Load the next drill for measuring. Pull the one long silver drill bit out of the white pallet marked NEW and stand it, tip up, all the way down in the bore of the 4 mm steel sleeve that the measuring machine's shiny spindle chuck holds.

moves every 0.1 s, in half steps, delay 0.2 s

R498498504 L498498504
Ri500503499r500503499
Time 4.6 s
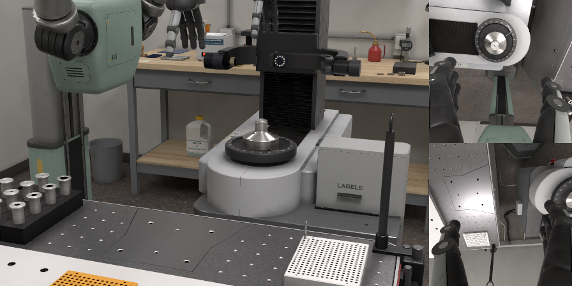C516 R481544614500600500532500595126t500425645i523574647m500574647r477574647e404474614 L533545694500600500467500406126t500576645i523426647m500426647r477426647e481476753

Ri500511495r500511495
Ri500517491r500517491
Ri500521487r500521487
Ri500517489r500517489
Ri500511492r500511492
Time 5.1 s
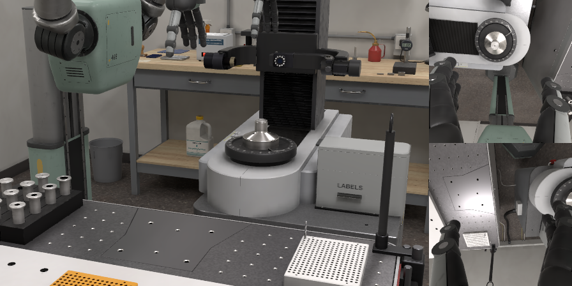C516 R481544614500600500532500595126t500425645i523589639m500574647r477589639e404474614 L533544694500600501467500406126t500576645i523426647m500426647r477426647e481476753

Ri500507494r500507494
hold
hold
R499496496501506497500t500504500m500496500 L497498507
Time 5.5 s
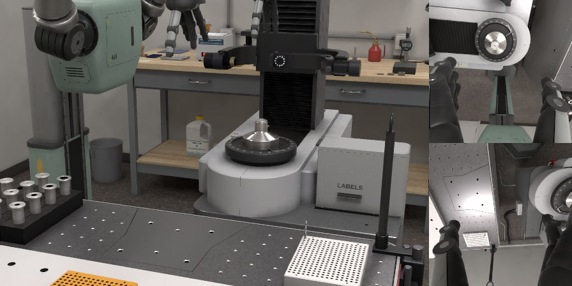C516 R481544614500600500532500595126t500424645i523601630m500574647r477601630e404474614 L533544694500600501467500406126t500576645i523426647m500426647r477426647e481476753

R501492483505514492500t500507500m500493500e485502495 L497496514
R500488467507526486500t500510500m500490500e468502492 L495492522
R497484454510534482500t500511500m500490500e456512481 L494488528
R495482441514542477500t500509500m500490500e451530461 L493484533
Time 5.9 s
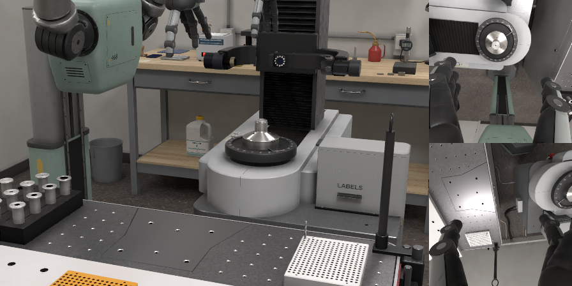C516 R481543609506600503543495590118t500431645i523602629m500566647r477602629e400475613 L533544696500600501467500406126t500576645i523426647m500426647r477426647e481475755

R493484431519548474500t500508499m500490499e443544449 L492484536
R493492426521552474500t500506499m500489499e439546454 L493484538
R491498427521550474500t500506500m500489500e443552456 L495484537
R489502428522550476500t500507500m500489500e446568449 L495484539
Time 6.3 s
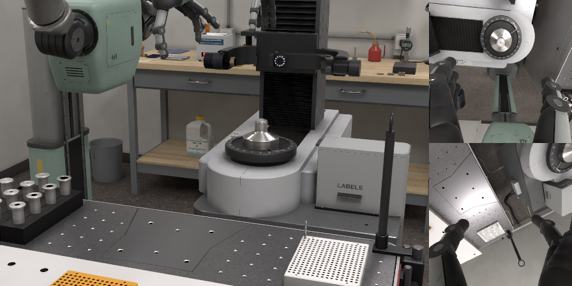C516 R481540594526596510568474568095t500441645i523602629m500553646r477602629e387483603 L532541703500600500467500406126t500576645i523426647m500426647r477426647e479472761

R486508428525550476500t500508500m500489500e448576450 L493484540e481486522
R485518429528548477500t500509500m500489500e449574459 L495484539e478484521
R485524433529546479500t500509500m500488500e456578462 L493484538e483488518
R488532434531546482500t500509500m500488500 L493484538
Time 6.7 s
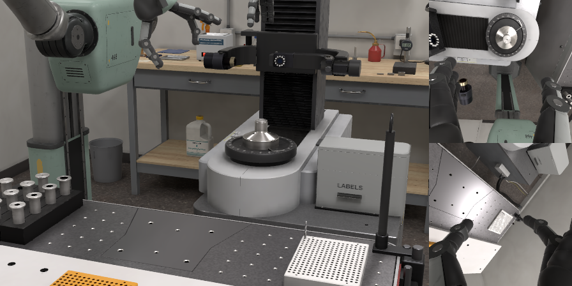C516 R479542577548587515581450532074t500449645i523602629m500540646r477602629e374499593 L531537711500600500467500406126t500576645i523426647m500426647r477426647e476469767

R492542436534546483500t500509500m500495500 L495486539
R495548444533540485500t500509500m500495500 L494486535
R497552452532536486500t500509500m500497500e489594476 L495488532
R502552458531534489500t500510500m500497500e495590482 L495488529
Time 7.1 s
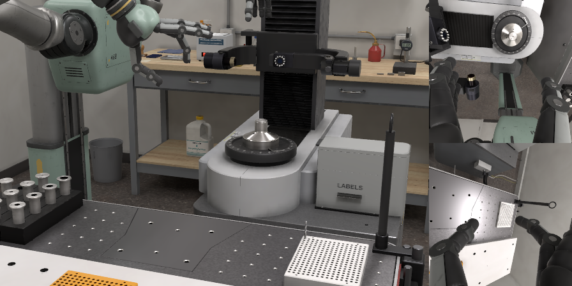C516 R477551562564575517577437489056t500458645i523602629m500531647r477602629e368521585 L530534718500600500467500406126t500576645i523426647m500426647r477426647e472467773

R508546471526526493500t500507500m500499500e501566487 L495490522
R509544477523522495500t500507498i500499501m500488497r500499501e496528498 L498494518
R509546477524522496500t500501499i500501500m500499500r500501500e482500505 L498496516
R515562476530526495500t500503500e491504504 L496494517
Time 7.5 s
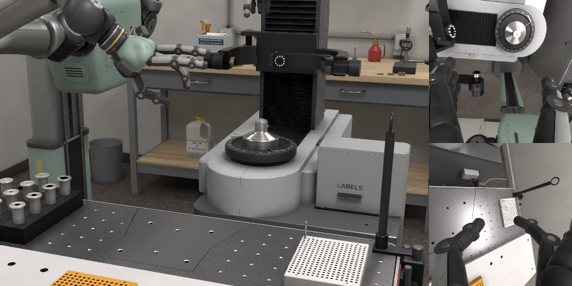C516 R478562553573566518567438459042t500467645i523602629m500527646r477602629e367535582 L529532723500600500467500406126t500576645i523426647m500426647r477426647e471466775

R523576473537528495500 L496494512
R534584475540530495500 L497496507
R545590481541528497500t500502500
R552588488539526501500
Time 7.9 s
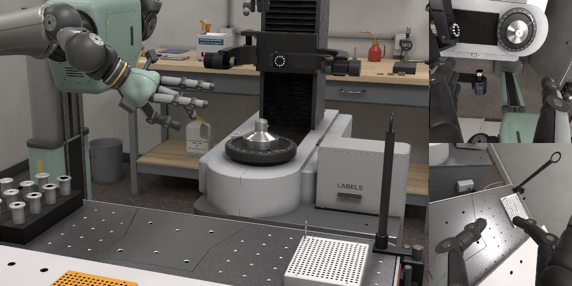C516 R484578547578559519554451432040t500469645i523603629m500527646r477603629e367538582 L529531725500600500467500406126t500576645i523426647m500426647r477426647e469466776

R560584497537526502500
R569580503534524504500
R574576507530522506500
R585572514530522509500
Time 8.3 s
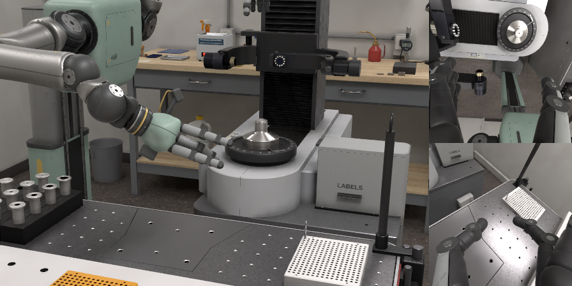C516 R497597545581554521539475412040t500470645i523603629m500527646r477603629e378551579 L529531725500600501467500406126t500576645i523426647m500426647r477426647e469466776

R592566517527520511500
R600556518521520510500
R607546521515520512500e615532516
R603528519509520513500e611512521
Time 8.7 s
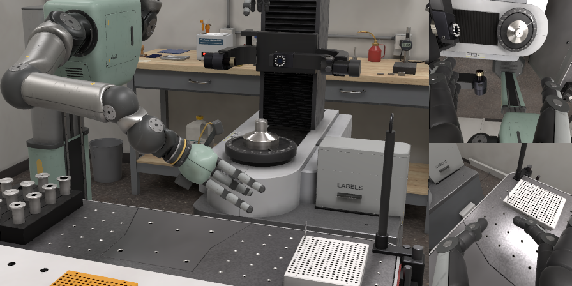C516 R518613547581556520526497403039t500470645i523603629m500527646r477603629e400565580 L529531725500600501467500406126t500576645i523426647m500426647r477426647e469466776

R601512516503520512500e609502525
R589500512497518509500
R571490506493516507500
R550486503493512504500
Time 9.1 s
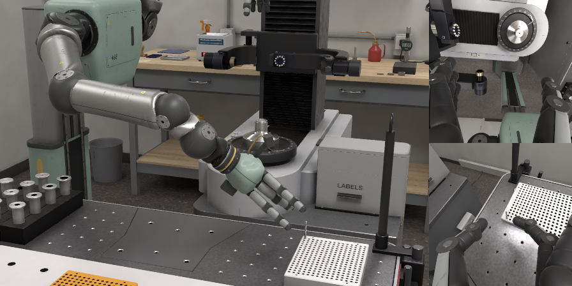C516 R540618550578562512512504401039t500470645i523603629m500527646r477603629e422566585 L529532725500600501467500406126t500576645i523426647m500426647r477426647e469466776

R535486503494510502500
R516492502496506501500
hold
hold
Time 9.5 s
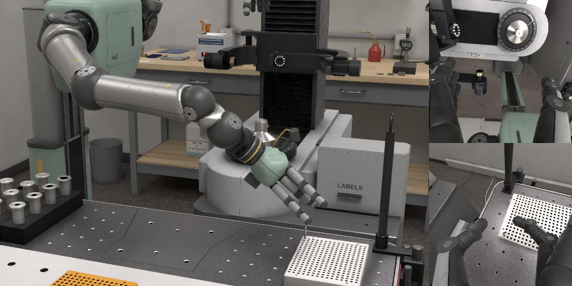C516 R548616550577564504505500400039t500470645i523603629m500527646r477603629e430565588 L529531725500600501467500406126t500576645i523426647m500426647r477426647e469466776

L498500504
R498496504
hold
R496496505
R495494508 L497498507
hold
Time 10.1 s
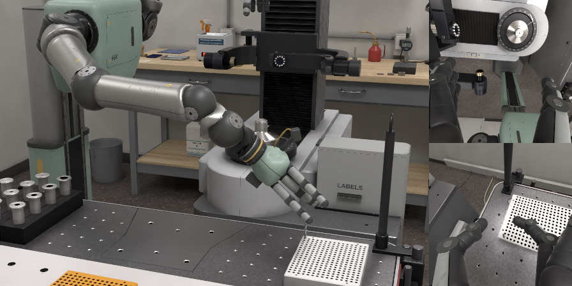C516 R548616550577564504505500400039t500470645i523603629m500527646r477603629e430565588 L529532725500600501467500406126t500576645i523426647m500426647r477426647e469466776

hold
hold
L498500504
R498500504t500502500m500498500
R494508502t500505500m500495500
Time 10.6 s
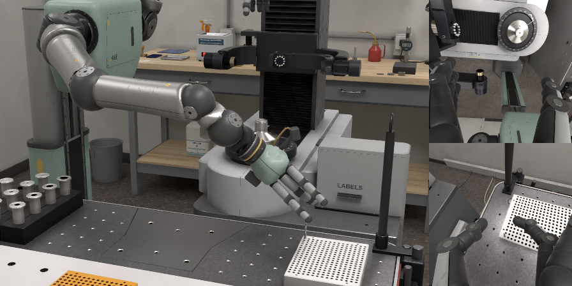C516 R548616550577564504505500400039t500470645i523603629m500527646r477603629e429565587 L529531725500600501467500406126t500576645i523426647m500426647r477426647e469466777

R490520499
R486534497t500505500m500495500
R489540498t500505500m500495500
R490540499t500505500
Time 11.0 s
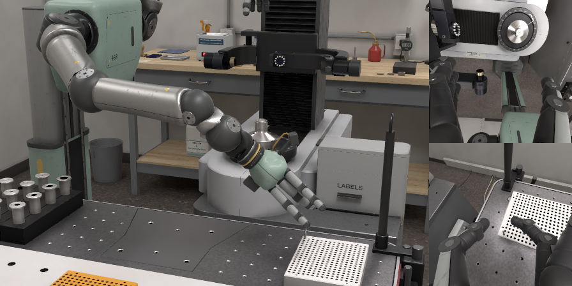C516 R546621549577564504505500400030t500475645i523603629m500523646r477603629e428567588 L529531725500600501467500406126t500576645i523426647m500426647r477426647e469466777

R494534502t500502499i500499501m500496499r500499501
R495528503t500506498i500496504m500491497r500496504
R498522504t500501500i500499500m500499500r500499500
R497516502t500503500i500499500m500497500r500499500
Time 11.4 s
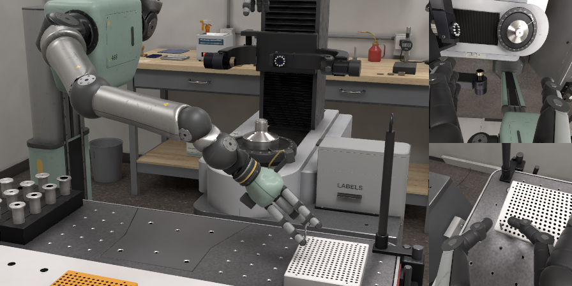C516 R545629549577564504505500400020t500479644i523602630m500517645r477602630e429571589 L529531725500600501467500406126t500576645i523426647m500426647r477426647e469466777

R497510502t500499501i500502498m500504502r500502498
R498504504
hold
hold
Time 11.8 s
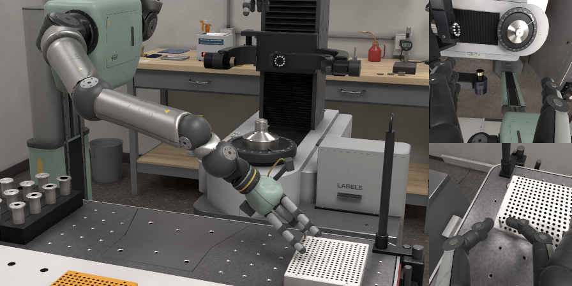C516 R545632548577564504505500400019t500480644i523602629m500517646r477602629e430572590 L529531725500600501467500406126t500576645i523426647m500426647r477426647e469466777

Rm500499500
Rt500503500m500496500
Rt500504500m500495500
Rt500504500m500495500
Rt500504500m500495500
Rt500504500m500495500
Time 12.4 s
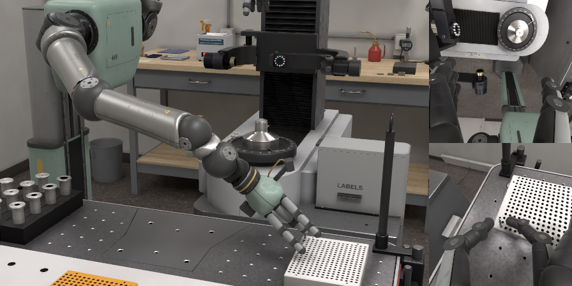C516 R545632548577564504505500400015t500482645i523603629m500515647r477603629e430572590 L529531725500600501467500406126t500576645i523426647m500426647r477426647e469466777

Rt500504500m500495500
Rt500504500m500495500
Rt500504501m500494500
Rt500504501
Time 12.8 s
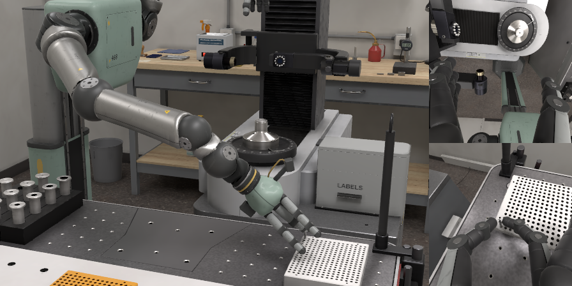C516 R545632548577564504505500400005t500487645i523603629m500509647r477603629e430572590 L529531725500600501467500406126t500576645i523426647m500426647r477426647e469466777

Rt500501500m500498499
Rt500503498i500498502m500493496r500498502
Rt500505497i500494505m500490495r500494505
Ri500494505r500494505
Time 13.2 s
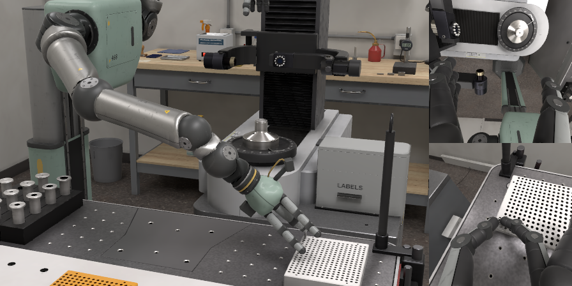C516 R545632548577564504505500400001t500488646i523602629m500507647r477602629e430572590 L529531725500600501467500406126t500576645i523426647m500426647r477426647e469466777

Rt500507497i500494505r500494505
Ri500494505m500491496r500494505
Ri500493505r500493505
Rt500506498i500493505r500493505
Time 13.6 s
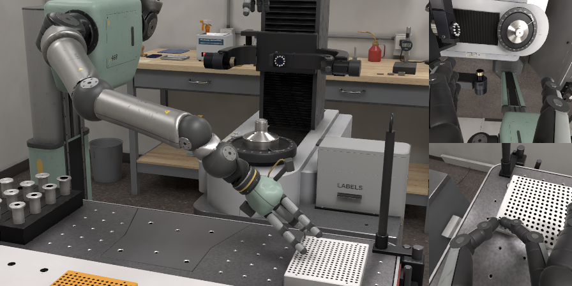C516 R545632548577564504505500400000t500489645i523596634m500506646r477596634e430572590 L529531725500600501467500406126t500576645i523426647m500426647r477426647e469466777

R498492504i500494504r500494504
R498486504i500494503r500494503
R498478504
R498472504i500496502r500496502
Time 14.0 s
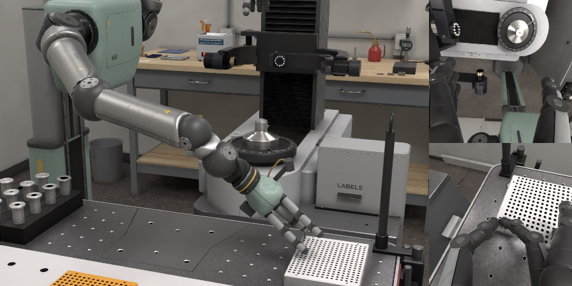C516 R545632548577564504505500400000t500489645i523589640m500506646r477589640e429571589 L529531725500600501467500406126t500576645i523426647m500426647r477426647e469466777

R497470502i500495502r500495502
R497470502
R498474504
R498482504
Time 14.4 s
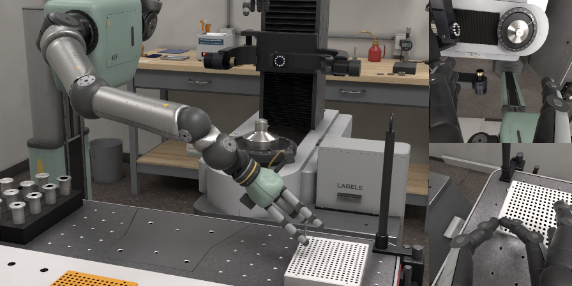C516 R545627548577564504505500400000t500489645i523582643m500506646r477582643e428570588 L529531725500600501467500406126t500576645i523426647m500426647r477426647e469466777

R498488504
hold
hold
R499494506
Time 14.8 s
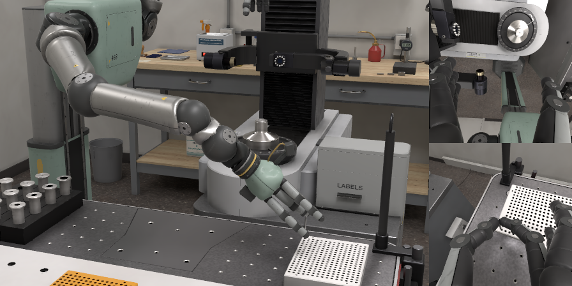C516 R545623548577564504505500400000t500489645i523580644m500506646r477580644e428569588 L529531725500600501467500406126t500576645i523426647m500426647r477426647e469466777

R498484518
R496474534e480498491
R493464552e470496486
R494454571
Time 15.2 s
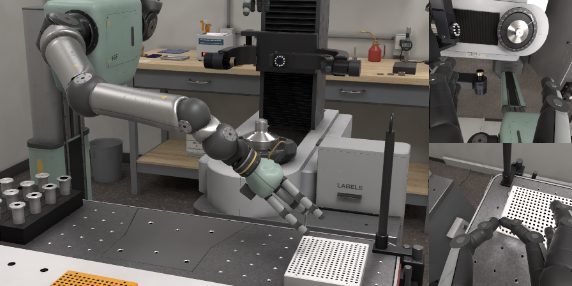C516 R545622551577564504505500400000t500489645i523580644m500506646r477580644e425569586 L529532725500600501467500406126t500576645i523426647m500426647r477426647e469465777

R492454586
R492456594
R493464595498494504500
R493468600497486507500
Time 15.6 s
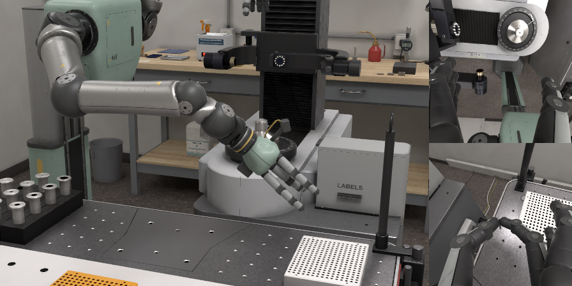C516 R544613567577564503505500400000t500489645i523580644m500506646r477580644e416569584 L529531725500600501467500406126t500576645i523426647m500426647r477426647e469465777

R494466601495482508500
R495468599494478509500e525484503
R493468600492474510500
R492468601493472512500
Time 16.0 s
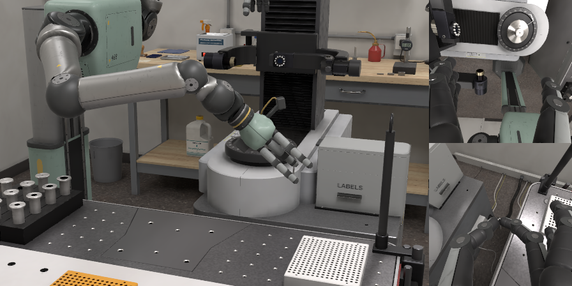C516 R543606588573568509515497401000t500489645i523580644m500506646r477580644e418567584 L529532725500600501467500406126t500576645i523426647m500426647r477426647e469466777

R493468600493470512500
R495468599492470510500
R495470599494468509500
R494472601495466510500
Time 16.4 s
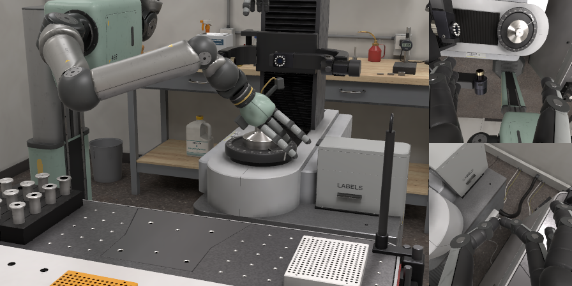C516 R542600610564574519535494407000t500489645i523580644m500506646r477580644e427564586 L529531725500600501467500406126t500576645i523426647m500426647r477426647e469466777

R493476600495466510500e557466522
R494476604495464508500e555454522
R493478603497464507500e549446521
R493482600498464508500e547442524
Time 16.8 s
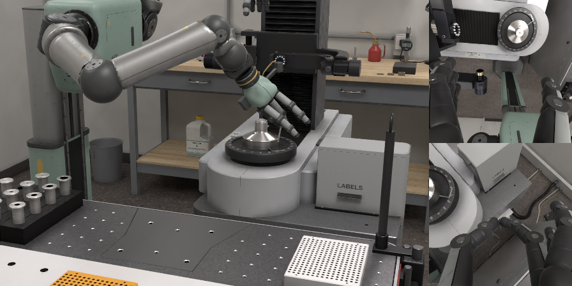C516 R540595632552579531558493419000t500489645i523580644m500506646r477580644e438557591 L529531725500600501467500406126t500576645i523426647m500426647r477426647e469465777

R493486600499464506500e549448528
R494488604499464506500e551458538
R493492603501466504500t500506497i500500501m500492497r500500501e552476543
R493494603502466503500e550476544
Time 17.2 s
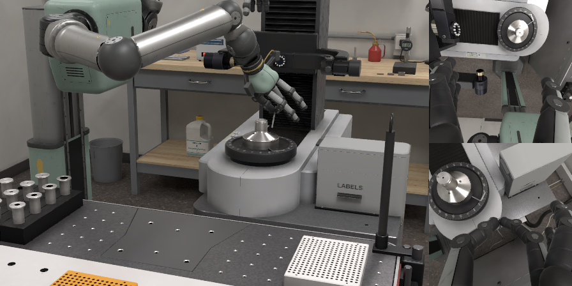C516 R539591655539582543578495438000t500489645i523580644m500506646r477580644e449546597 L529532725500600501467500406126t500576645i523426647m500426647r477426647e469465777

R494498601502468503500e550478548
R493498600504470502500e548488552
R492502591504472502500e544494550
R495502580504472499500
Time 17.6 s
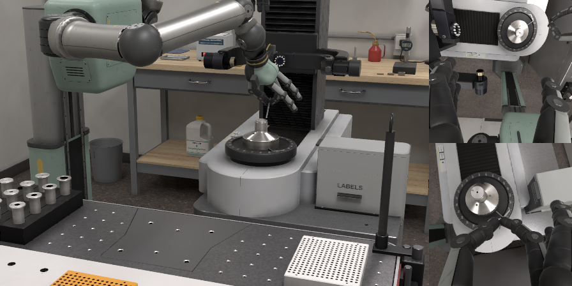C516 R538591677524582552592498460000t500490644i523581644m500507647r477581644e459542607 L529532725500600501467500406126t500576645i523426647m500426647r477426647e469466777

R496502567504474499500
R496502553506480501500
R495500539503486501500
R494500528
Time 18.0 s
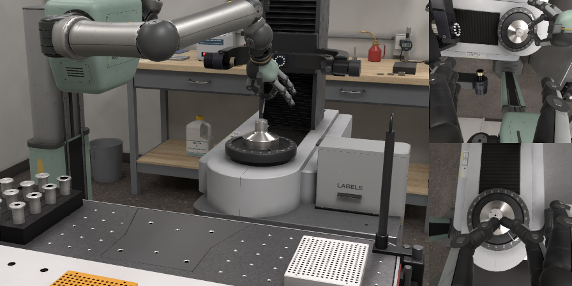C516 R538591694513580558598500479000t500490644i523580644m500507647r477580644e466541616 L529532726500600500467500406126t500576645i523426647m500426647r477426647e469465777

R497498514502498499500
R496498505
hold
hold
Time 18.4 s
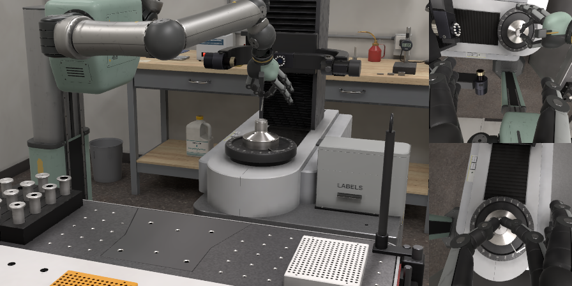C516 R537592699510580560599500484000t500490644i523580644m500507647r477580644e468542618 L529532726500600500467500406126t500576645i523426647m500426647r477426647e469465777

Ri500501499m500490496r500501499
hold
R497500499
R498500497i500499500r500499500
hold
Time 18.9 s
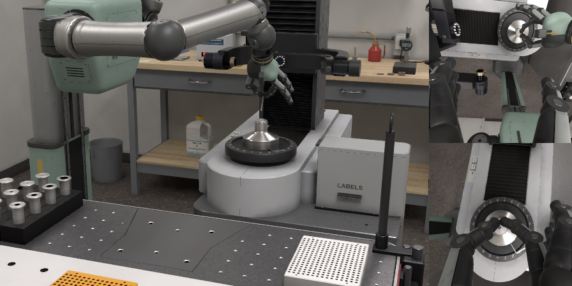C516 R537592699510580560599500484000t500490644i523581644m500506647r477581644e468542618 L529532726500600500467500406126t500576645i523426647m500426647r477426647e469465777

hold
hold
R497506507
R497514509
R498520511
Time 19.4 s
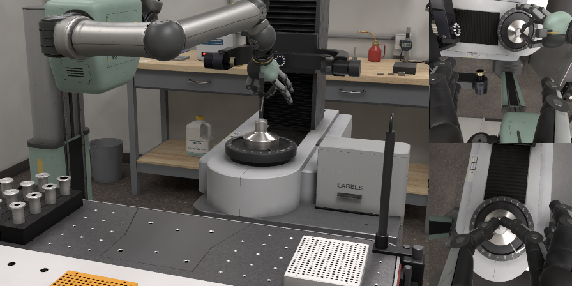C516 R537592699510580560599500484000t500490644i523579644m500506647r477579644e468542618 L529532725500600500467500406126t500576645i523426647m500426647r477426647e469465777

R498520511
R499516510
R497510507
R498504504
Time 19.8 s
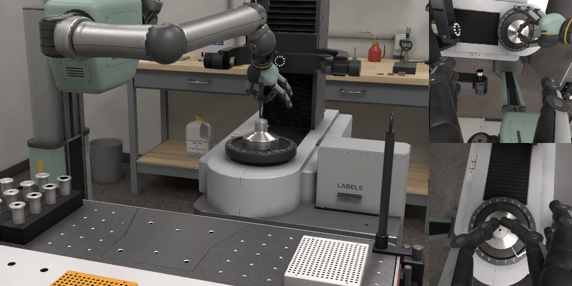C516 R537596701510580560599500484000t500490644i523579644m500506647r477579644e469545619 L529532725500600500467500406126t500576645i523426647m500426647r477426647e469465777

hold
hold
hold
R496500498
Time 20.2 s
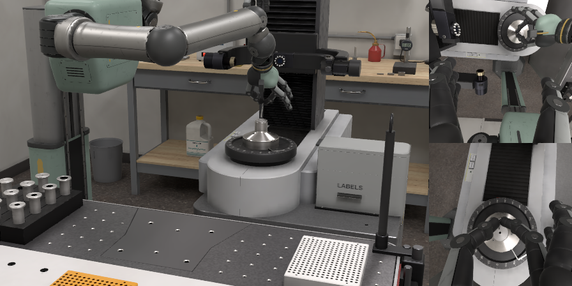C516 R537597702510580560599500484000t500490644i523579644m500506647r477579644e469545620 L529532725500600500467500406126t500576645i523426647m500426647r477426647e469465777

R496502493
R496502491
R497502492
R497502495
R497502495
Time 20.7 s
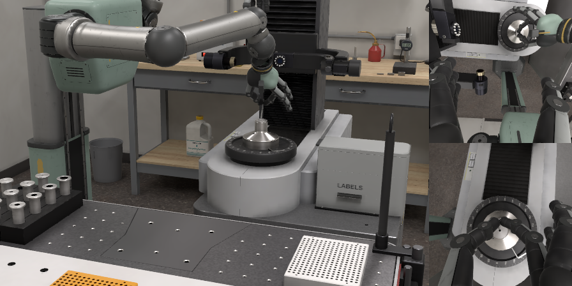C516 R537598700510580560599500484000t500490644i523579644m500506647r477579644e468546619 L529532725500600500467500406126t500576645i523426647m500426647r477426647e469465777

hold
R496500498
hold
hold
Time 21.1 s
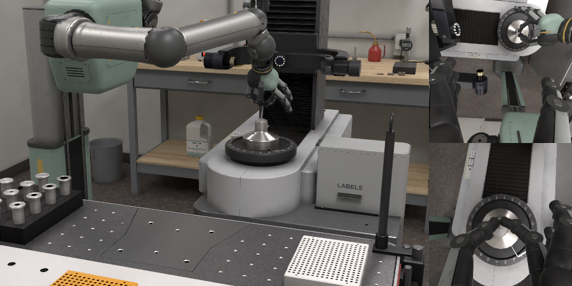C516 R537599699510580560599500484000t500490644i523579644m500506647r477579644e468546618 L529532725500600500467500406126t500576645i523426647m500426647r477426647e469465777

hold
R498500501
hold
R496502501
hold
R497498499
hold
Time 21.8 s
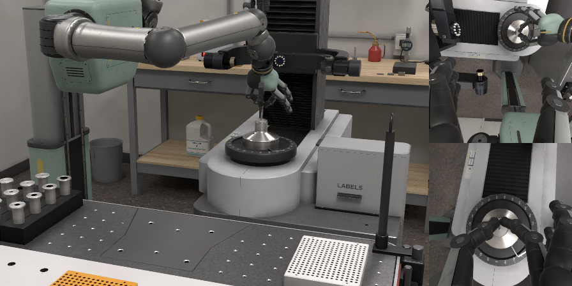C516 R537599699510580560599500484000t500490644i523579644m500506647r477579644e468546618 L529532726500600500467500406126t500576645i523426647m500426647r477426647e469465777

hold
hold
hold
hold
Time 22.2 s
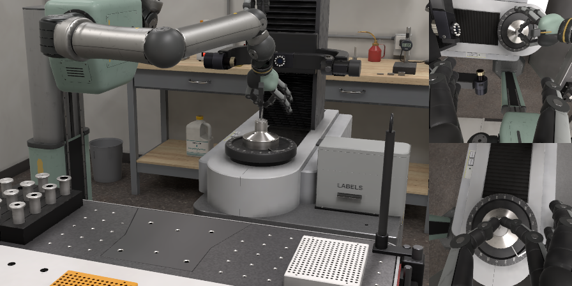C516 R537599699510580560599500484000t500490644i523579644m500506647r477579644e468546618 L529532725500600500467500406126t500576645i523426647m500426647r477426647e469465777

hold
R498498504
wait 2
R498500501
R498500504
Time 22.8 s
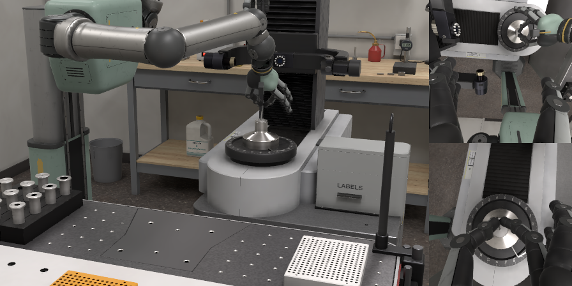C516 R537599700510580560599500484000t500490644i523579644m500506647r477579644e468546618 L529532725500600500467500406126t500576645i523426647m500426647r477426647e469465777

hold
hold
hold
Rt500505498m500489495
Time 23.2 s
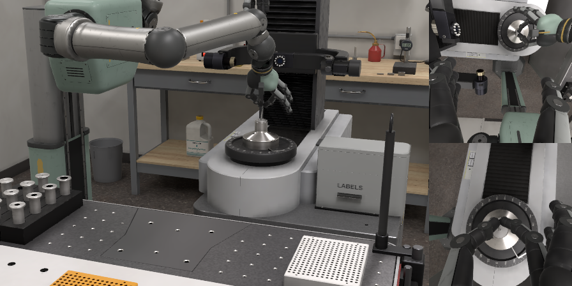C516 R537599700510580560599500484000t500490644i523579644m500506647r477579644e468546619 L529532726500600500467500406126t500576645i523426647m500426647r477426647e469465777

hold
R497500499
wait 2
R497502499
hold
R497498499
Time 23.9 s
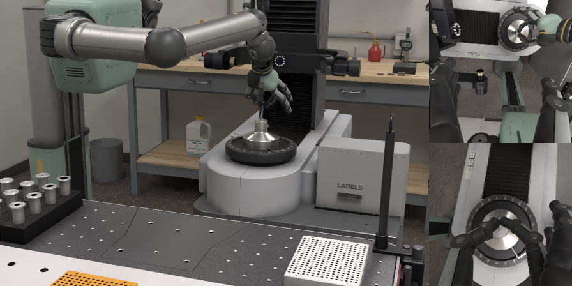C516 R537599700510580560599500484000t500490644i523579644m500506647r477579644e468546618 L529531726500600500467500406126t500576645i523426647m500426647r477426647e469465777

R497500499
hold
hold
hold
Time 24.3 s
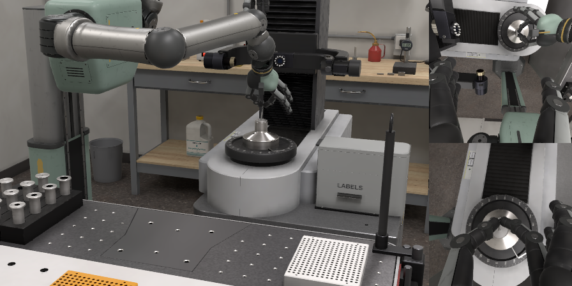C516 R537599700510580560599500484000t500490644i523579644m500506647r477579644e468546618 L529532726500600500467500406126t500576645i523426647m500426647r477426647e469465777

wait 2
R498498501
R499496506
R498496508
R499494510
R498494508
hold
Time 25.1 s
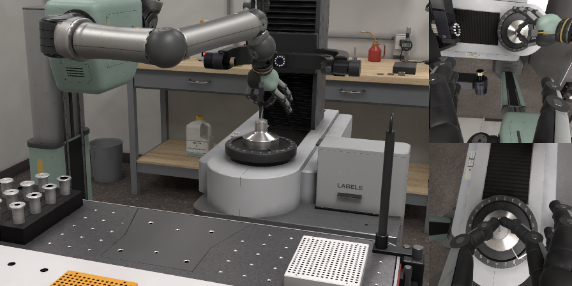C516 R537599701510580560599500484000t500490644i523579644m500506647r477579644e469546620 L529532725500600500467500406126t500576645i523426647m500426647r477426647e469465777

hold
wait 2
R497498495
R496498493
R496498493
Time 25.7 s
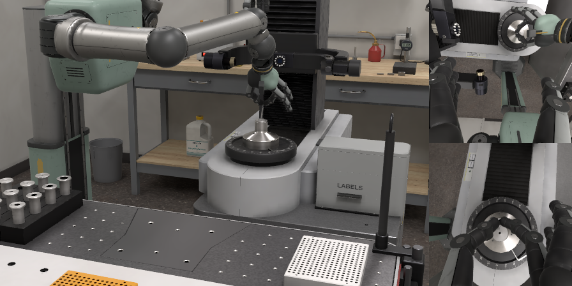C516 R538599702510580560599500484000t500490644i523579644m500506647r477579644e469546619 L529532725500600500467500406126t500576645i523426647m500426647r477426647e469465777

R496498493
R497498495
hold
R497500499
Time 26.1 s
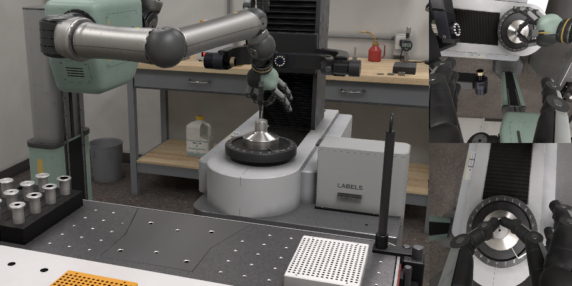C516 R537598700510580560599500484000t500490644i523579644m500506647r477579644e468546619 L529532725500600500467500406126t500576645i523426647m500426647r477426647e469465777

hold
hold
R497500499
hold
